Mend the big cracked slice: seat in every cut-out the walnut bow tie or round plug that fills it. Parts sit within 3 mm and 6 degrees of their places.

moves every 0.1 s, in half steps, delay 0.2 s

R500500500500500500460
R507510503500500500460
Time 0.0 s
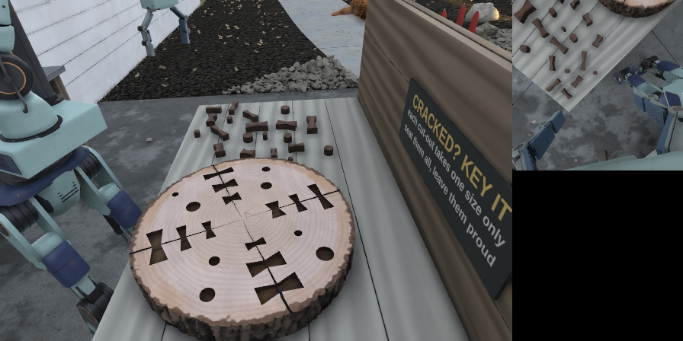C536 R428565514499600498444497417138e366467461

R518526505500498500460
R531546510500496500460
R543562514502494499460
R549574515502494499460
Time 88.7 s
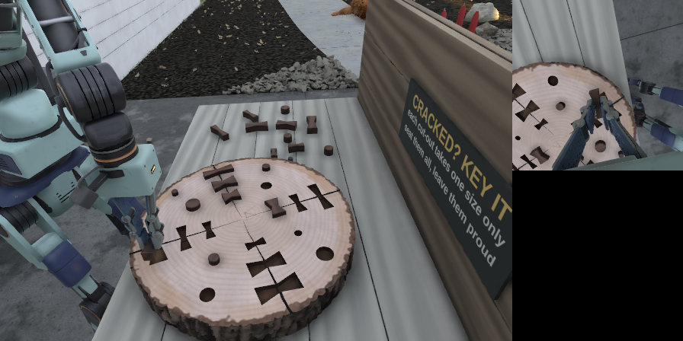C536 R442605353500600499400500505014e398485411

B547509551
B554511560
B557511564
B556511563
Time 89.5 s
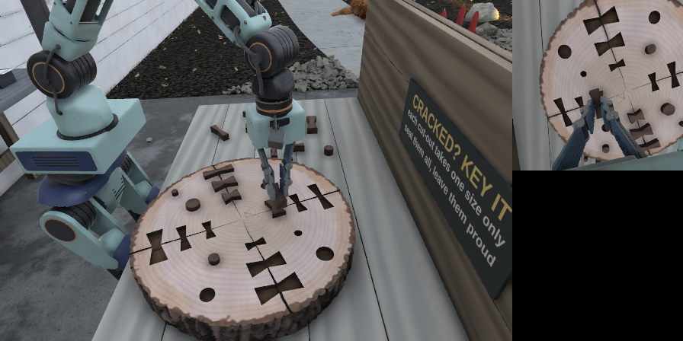C536 R506605384499600499403499474014e443485425

hold
hold
hold
hold
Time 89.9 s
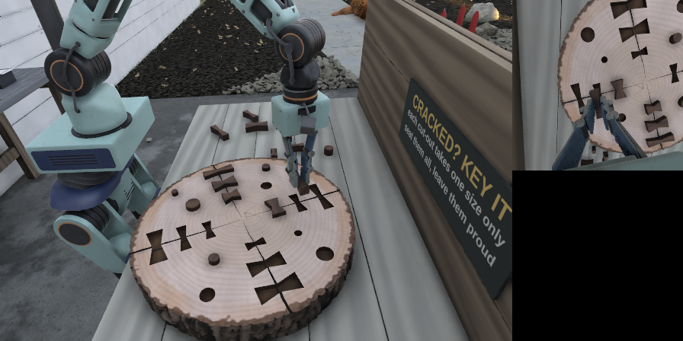C536 R514605391499600499405499470014e453485430

hold
hold
R498522504
R498542508
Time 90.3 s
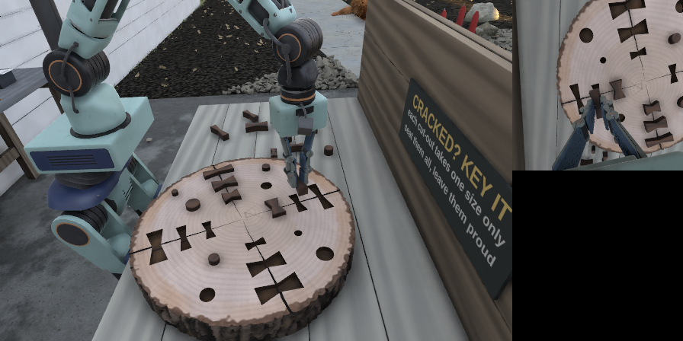C536 R514605391500600499405500470014e452485429

R501540504500502500500
R501524497
R501512494
R501506497
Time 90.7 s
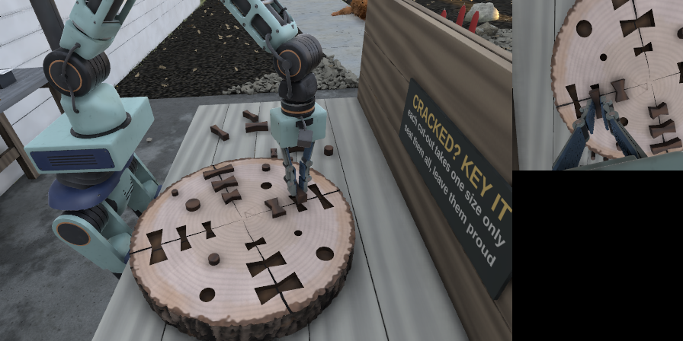C536 R514612392499600499404499470014e455488429

hold
hold
hold
hold
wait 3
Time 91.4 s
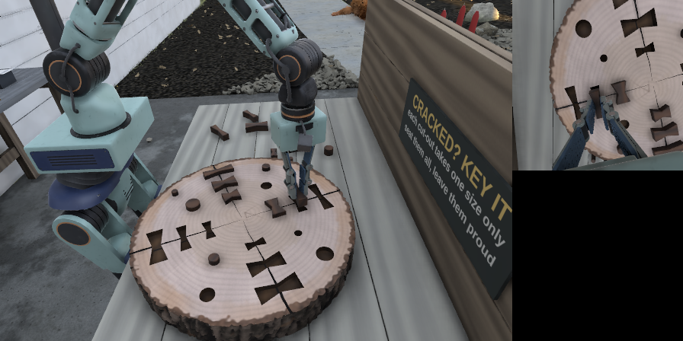C536 R514613391500600499404499471014e456489428

R501506497502498499500
R500512493
R500512493
R501510497
R500512500
R500516500
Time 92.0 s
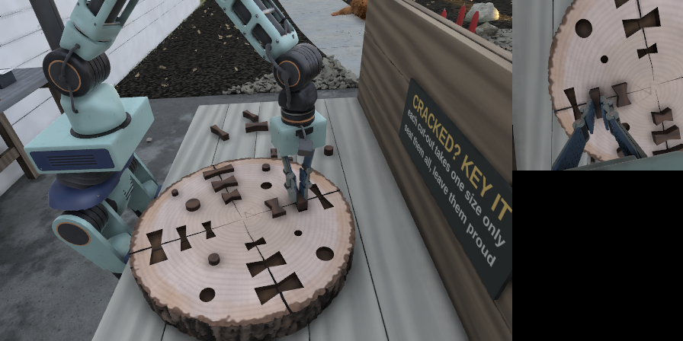C536 R514615390500600500405500470014e457490427

R500522500
R500520500
R500508500
R500502500
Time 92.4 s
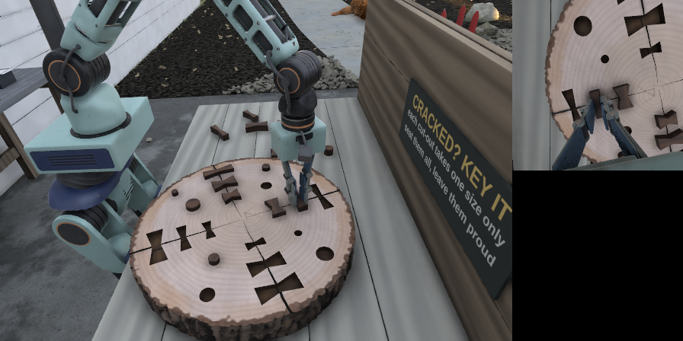C536 R514618390500600500405500470014e458491426

hold
hold
R500502500500500500512
hold
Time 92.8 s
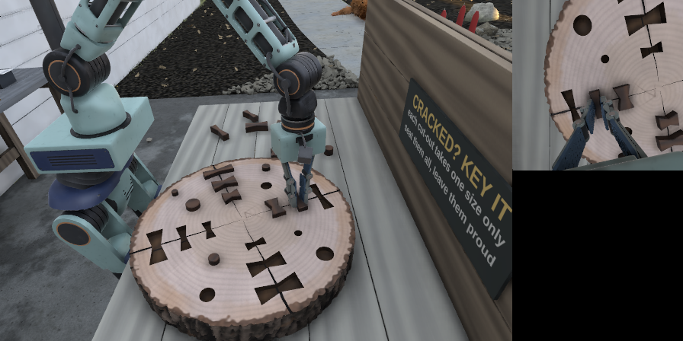C536 R514618390500600500405500470014e458491426

hold
hold
hold
hold
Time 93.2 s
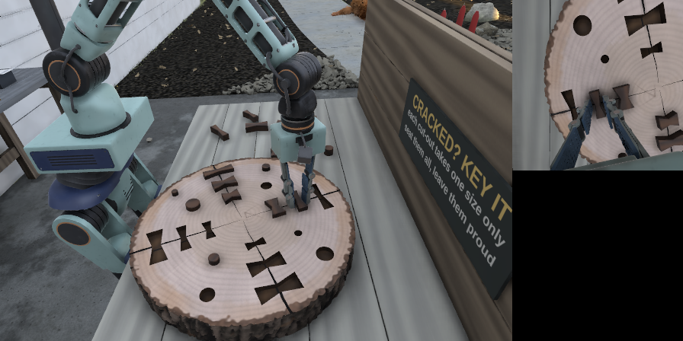C536 R514618390500600500405500470026e458491426

R501486512500498500500
R501470526500496500500
R503464551500492500500
R501468574500488500524
R503476594500484500500
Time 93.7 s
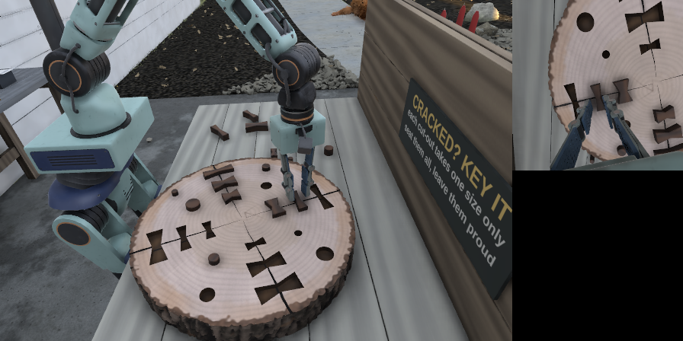C536 R514615393501600500405500468026e456489428

R502482603500484500500
R504488606501484502500
R504492606501482502500
R503496604500482500500
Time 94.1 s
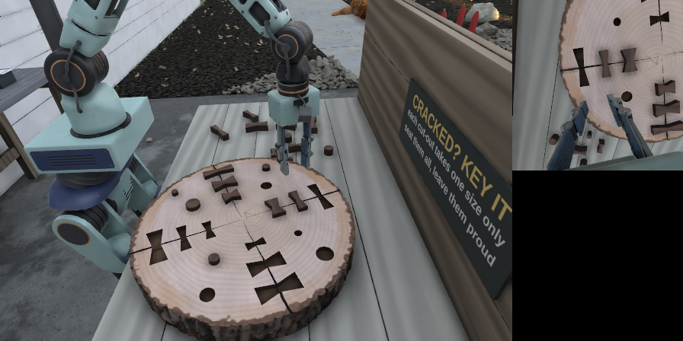C536 R514609414501600500410501457050e452484437

R503498604500484500500
R504500603500484500500
R505502608500482500500
R504504606500482500500
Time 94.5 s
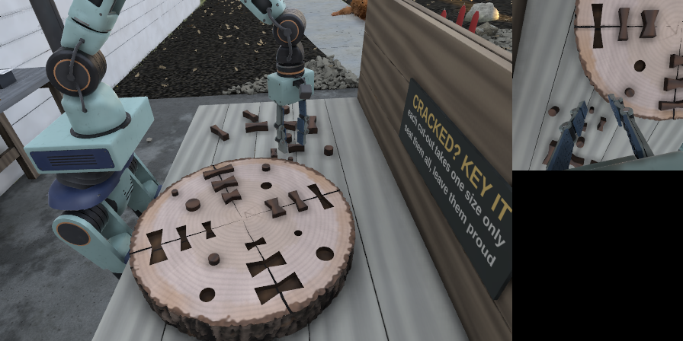C536 R515609437501600500416500446050e449482447

R503506604502484499500
R502506607503484501500
R504508606500484500500
R504510606500482500500
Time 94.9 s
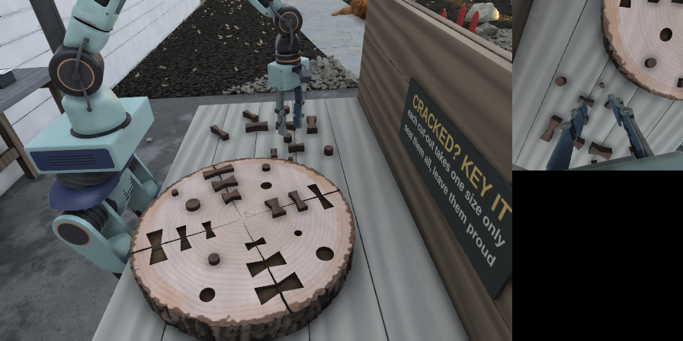C536 R516609458501600500423500436050e448483456

R503510604500482500500
R503510601502484499500
R503512604502484499500
R503514604502484499500
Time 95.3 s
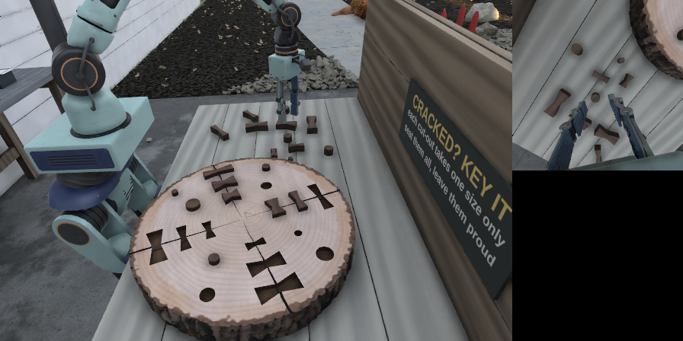C536 R517611484501600499433500426050e449487466

R504516603500484500500
R504518606500482500500
R503520604502482499500
R503522604502484499500
